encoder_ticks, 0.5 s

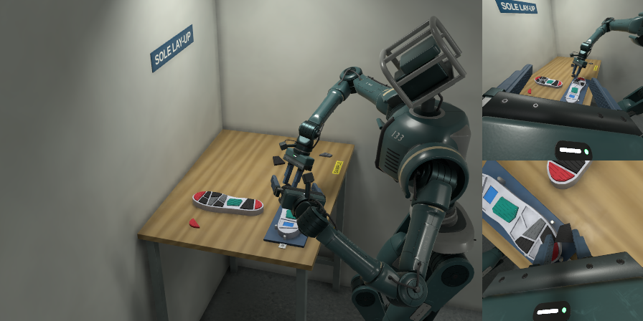R joints 94 69 -117 122 -111 46 22, 424 -237 72, 33 27 -90, 62 -78 -1, 37. L joints 23 46 5 109 -55 75 -65, 427 207 341, 18 -98 -7, -94 -15 -31, 110. Torso joints 411. Base. Camera 484 1578 1179, 6 -87 -49, -100 -5 -4
3123,2834,716,3441,786,2567,2298,37,2311,2566,2102,3291,1419,2896,1304,110,411,0,0,2048

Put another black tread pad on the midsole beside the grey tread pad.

3134,2740,709,3386,952,2536,1998,33,2312,2566,2102,3291,1420,2896,1304,110,410,0,0,2048
